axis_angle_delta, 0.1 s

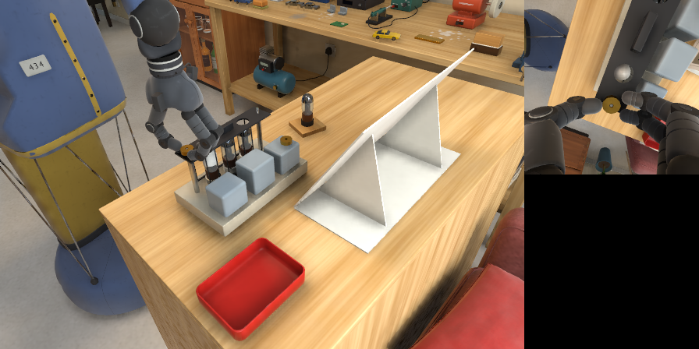R 713 -63 152, 0 0 -100, 98 18 0, 27, tips 0 -26 159, 15 24 160, -15 24 160. Camera 1226 -464 593, -48 60 -63, 81 58 -7

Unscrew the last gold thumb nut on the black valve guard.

position: 0.0 -0.1 0.0; rotation: 0.14 0.19 0.97 0.2; gripper: 2.5; thumb: 0.0 0.2 0.0; index: 0.0 -0.2 0.0; middle: 0.0 -0.1 0.0
